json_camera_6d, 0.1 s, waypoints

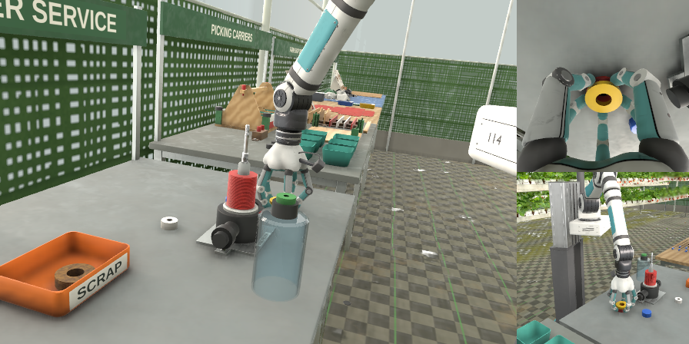R 55 75 1004, -9 96 26, -98 -13 16, 50, tips 0 -33 146, 31 -10 146, 20 27 146, -19 26 146, -31 -10 147. Base. Camera 353, 9 -96 -27
{"arm": {"position": [0.055, 0.075, 1.004], "rotation": [-0.194, 0.241, -0.951, -0.977, -0.135, 0.165], "gripper": 0.050, "thumb": [0.000, -0.033, 0.146], "index": [0.031, -0.010, 0.146], "middle": [0.020, 0.027, 0.146], "ring": [-0.019, 0.026, 0.146], "little": [-0.031, -0.010, 0.147]}, "base": [0.000, 0.000, 0.000]}

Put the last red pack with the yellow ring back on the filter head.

{"arm": {"position": [0.055, 0.074, 1.004], "rotation": [-0.193, 0.242, -0.951, -0.977, -0.135, 0.164], "gripper": 0.035, "thumb": [0.000, -0.020, 0.141], "index": [0.014, -0.005, 0.139], "middle": [0.008, 0.012, 0.138], "ring": [-0.009, 0.011, 0.139], "little": [-0.011, -0.004, 0.138]}, "base": [0.000, 0.000, 0.000]}
